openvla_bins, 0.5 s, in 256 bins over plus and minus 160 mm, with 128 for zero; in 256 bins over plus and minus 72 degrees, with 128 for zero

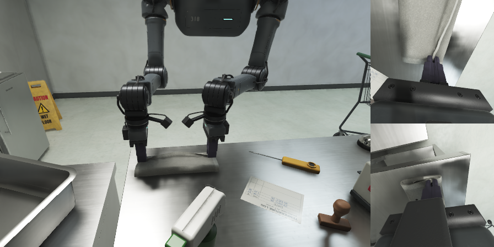R -141 110 677, 0 88 48, -12 -47 87, 3. L 89 99 701, -1 88 47, -12 -47 87, 3. Base. Camera 1344, 1 -88 -47

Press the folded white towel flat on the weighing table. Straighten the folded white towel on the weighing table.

128 120 129 109 129 126 13 128 119 129 109 129 126 9 128 128 128
